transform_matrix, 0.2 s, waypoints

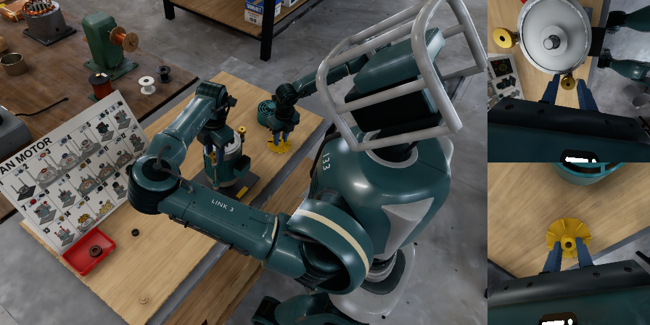R 400 -293 38, 0 -1 -100, -39 -92 1, 27. L 436 37 230, 1 0 -100, -98 18 -1, 34. Base. Camera -4 547 979, 36 -54 -76, -81 -58 3
right matrix: 0.921 -0.389 0.004 0.400 -0.389 -0.921 -0.008 -0.293 0.006 0.006 -1.000 0.038; gripper: 0.027
left matrix: -0.180 -0.984 0.007 0.436 -0.984 0.180 -0.002 0.037 0.001 -0.007 -1.000 0.230; gripper: 0.034
base: 0.000 0.000 0.000

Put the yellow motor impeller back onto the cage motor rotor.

right matrix: 0.918 -0.397 0.005 0.400 -0.397 -0.918 -0.006 -0.293 0.007 0.003 -1.000 0.037; gripper: 0.000
left matrix: -0.256 -0.967 0.006 0.436 -0.967 0.256 -0.002 0.037 0.001 -0.007 -1.000 0.231; gripper: 0.000
base: 0.001 0.000 0.001
